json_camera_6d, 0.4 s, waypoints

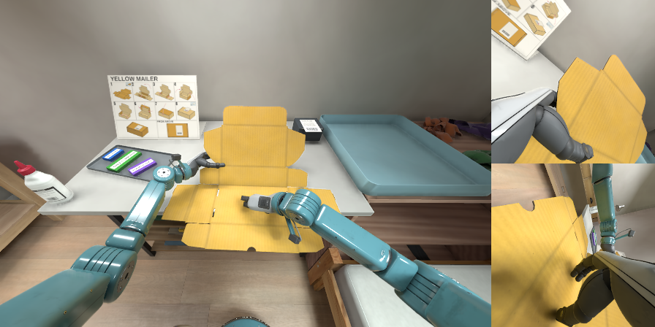R 49 151 599, 6 24 97, -98 -17 11, 63, tips 11 9 124, 20 86 125, 4 87 125. L -97 -15 668, 99 -1 14, 12 50 -86, 66, tips 15 -7 124, 22 -87 125, 4 -87 125. Base. Head 0 42. Camera 1429, 0 -74 -67
{"right": {"position": [0.049, 0.151, 0.599], "rotation": [-0.193, 0.955, -0.225, -0.979, -0.173, 0.106], "gripper": 0.063, "thumb": [0.011, 0.009, 0.124], "index": [0.020, 0.086, 0.125], "middle": [0.004, 0.087, 0.125]}, "left": {"position": [-0.097, -0.015, 0.668], "rotation": [0.066, -0.865, -0.497, 0.124, 0.501, -0.856], "gripper": 0.066, "thumb": [0.015, -0.007, 0.124], "index": [0.022, -0.087, 0.125], "middle": [0.004, -0.087, 0.125]}, "base": [0.000, 0.000, 0.000], "head": [-0.001, 0.734]}

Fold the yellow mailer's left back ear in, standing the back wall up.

{"right": {"position": [0.052, 0.157, 0.606], "rotation": [-0.197, 0.953, -0.230, -0.978, -0.176, 0.110], "gripper": 0.064, "thumb": [0.015, 0.007, 0.124], "index": [0.021, 0.085, 0.125], "middle": [0.004, 0.087, 0.125]}, "left": {"position": [-0.173, -0.016, 0.679], "rotation": [0.070, -0.866, -0.496, 0.131, 0.501, -0.856], "gripper": 0.066, "thumb": [0.015, -0.006, 0.124], "index": [0.022, -0.087, 0.125], "middle": [0.005, -0.088, 0.125]}, "base": [0.000, 0.000, 0.000], "head": [0.001, 0.735]}
